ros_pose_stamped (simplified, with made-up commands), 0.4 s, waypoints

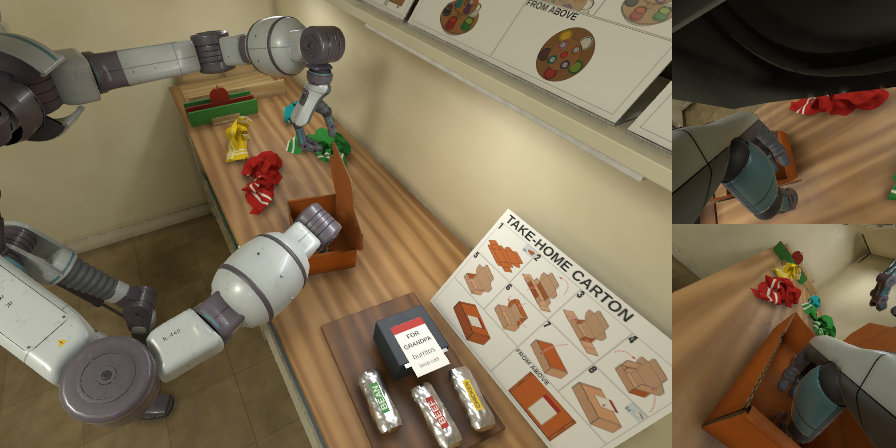R 768 -4 885, 28 11 -95, -20 98 6, 32, tips 18 31 154, 30 83 154, 5 83 155. L 776 214 1102, 45 13 -89, 79 42 46, 36, tips 21 -30 153, 30 -86 155, 6 -86 154. Base. Camera 748 -695 1659, 5 71 -70, 100 -6 2
right_pose: {position: {x: 0.7682, y: -0.0044, z: 0.8848}, orientation: {x: -0.096, y: 0.983, z: 0.043, w: 0.148}}
right_gripper: {position: 0.0320}
right_thumb: {thumb_x: 0.0183, thumb_y: 0.0307, thumb_z: 0.1535}
right_index: {index_x: 0.0300, index_y: 0.0831, index_z: 0.1544}
right_middle: {middle_x: 0.0054, middle_y: 0.0832, middle_z: 0.1546}
left_pose: {position: {x: 0.7755, y: 0.2135, z: 1.1022}, orientation: {x: 0.510, y: 0.826, z: 0.178, w: 0.160}}
left_gripper: {position: 0.0357}
left_thumb: {thumb_x: 0.0212, thumb_y: -0.0300, thumb_z: 0.1533}
left_index: {index_x: 0.0298, index_y: -0.0860, index_z: 0.1549}
left_middle: {middle_x: 0.0057, middle_y: -0.0862, middle_z: 0.1542}
base: {forward: 0.0000, left: 0.0000, turn_left: 0.000}

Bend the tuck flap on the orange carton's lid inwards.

right_pose: {position: {x: 0.7716, y: -0.0057, z: 0.8663}, orientation: {x: -0.095, y: 0.984, z: 0.042, w: 0.145}}
right_gripper: {position: 0.0347}
right_thumb: {thumb_x: 0.0257, thumb_y: 0.0300, thumb_z: 0.1535}
right_index: {index_x: 0.0300, index_y: 0.0858, index_z: 0.1553}
right_middle: {middle_x: 0.0056, middle_y: 0.0836, middle_z: 0.1548}
left_pose: {position: {x: 0.7905, y: 0.2123, z: 1.1021}, orientation: {x: 0.570, y: 0.776, z: 0.202, w: 0.180}}
left_thumb: {thumb_x: 0.0214, thumb_y: -0.0301, thumb_z: 0.1533}
